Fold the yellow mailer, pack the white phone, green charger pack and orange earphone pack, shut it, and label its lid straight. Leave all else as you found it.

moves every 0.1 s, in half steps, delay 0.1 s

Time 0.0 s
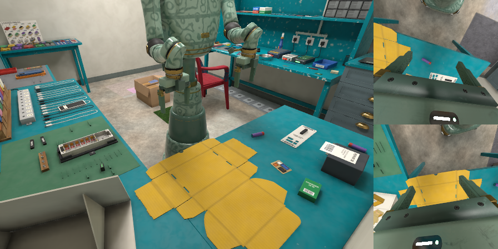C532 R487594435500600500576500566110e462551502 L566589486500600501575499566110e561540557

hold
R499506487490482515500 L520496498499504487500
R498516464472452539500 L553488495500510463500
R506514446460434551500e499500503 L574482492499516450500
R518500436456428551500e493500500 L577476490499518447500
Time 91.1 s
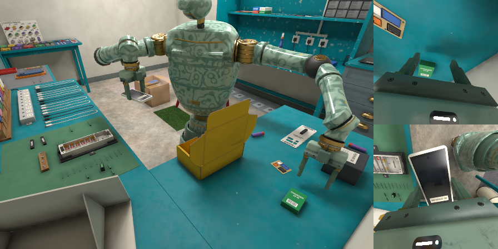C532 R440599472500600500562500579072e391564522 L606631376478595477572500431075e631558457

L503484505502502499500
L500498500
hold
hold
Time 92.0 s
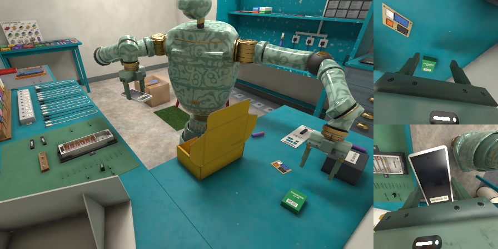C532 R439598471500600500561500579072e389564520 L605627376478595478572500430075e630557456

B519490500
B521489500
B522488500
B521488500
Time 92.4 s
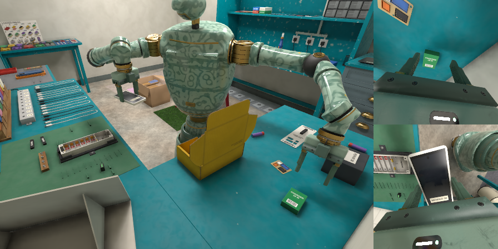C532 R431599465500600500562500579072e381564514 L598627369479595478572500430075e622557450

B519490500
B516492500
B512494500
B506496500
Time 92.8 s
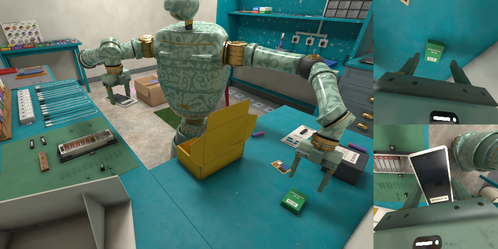C532 R424599459500600500561500579072e374564509 L591627364479595478572500430075e616557444

hold
hold
hold
hold
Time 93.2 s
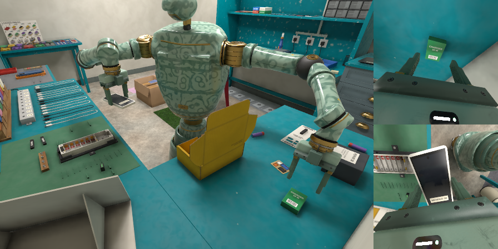C532 R423598459500600500561500579072e374564509 L590627363479595478572500430075e615557444

hold
hold
hold
hold
L489532497500504500500
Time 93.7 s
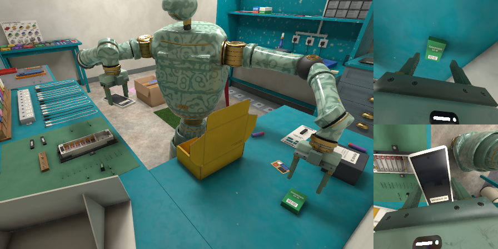C532 R423599459500600500561500579072e374564509 L590627363479595478572500430075e615557444

L481562495500506500500
L482566489
L487556489
L491542492
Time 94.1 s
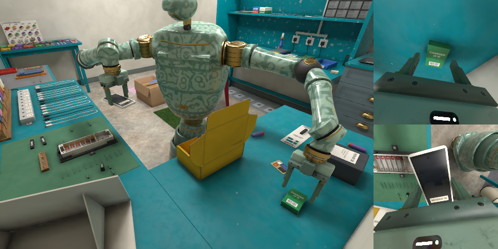C532 R423599459500600500561500579072e374564509 L586639361478595479570500428075e610561439

L493530495
L496516498
hold
hold
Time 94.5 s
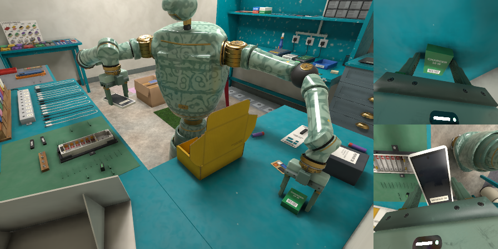C532 R423598459500600500561500579072e374564509 L585644361478595479570500428075e608563438

hold
L499506498500500500473
hold
hold
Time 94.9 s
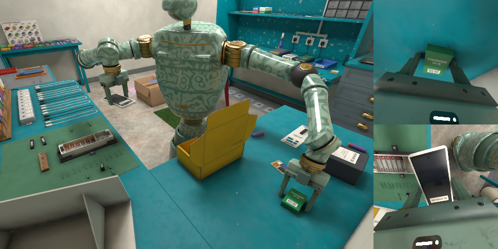C532 R423599459500600500561500579072e374564509 L585644360478595479570500428051e608563437

hold
L498498501
L498484501
L498456501
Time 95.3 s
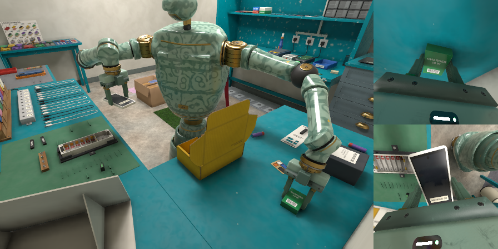C532 R423599458500600500562500579072e374564509 L585643360478595479570500428051e608563438

L499424503
L507408512
L518406527
L526408541
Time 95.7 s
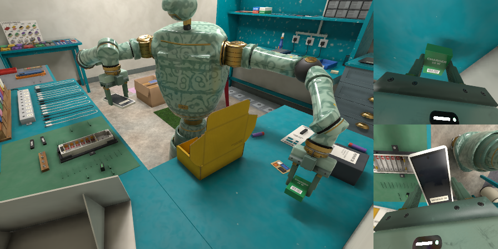C532 R423599459500600500562500579072e374564509 L586625363478595479570500428051e614557444

L530410552
L534412559
L535414561
L529436546
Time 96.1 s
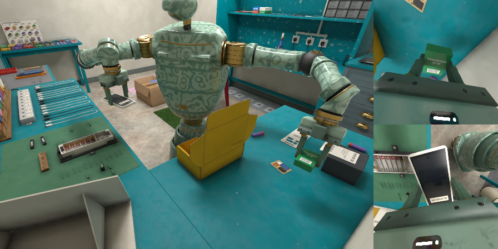C532 R423599459500600500561500579072e374564509 L593606375478595478570500429051e624556457

L513470522
hold
L500500500500500500500
hold
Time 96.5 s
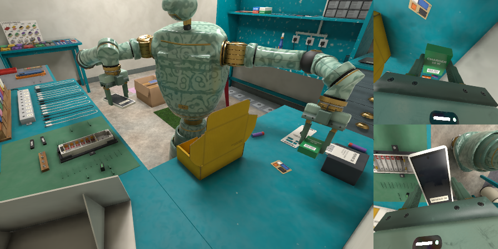C532 R423599459500600500562500579072e374564509 L595602377478595478570500429051e625556459

hold
B500499502
B500496508
B500492517
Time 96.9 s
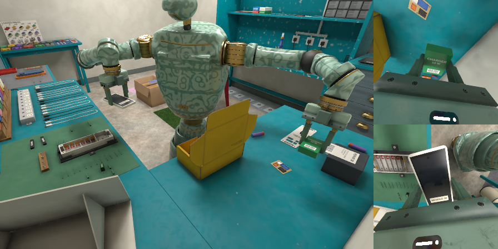C532 R423599458500600500561500579072e374564508 L596602378478595478571500429051e625556461

B501488527
B501484536
B501480543
B502477550
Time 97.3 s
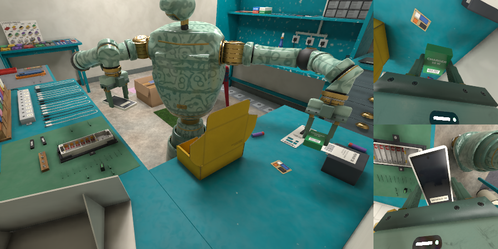C532 R426599452500600500552500585072e371564496 L606602391481595476578500437051e626556475

B502474558
B502471564
B503468569
B503467573
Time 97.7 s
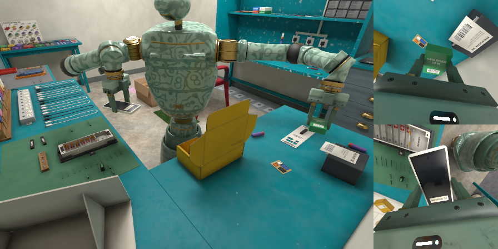C532 R432599441500600500535500594072e370564474 L620602416485595473588500453051e624556503

B503465577
B503464579
B504464580
B504464579
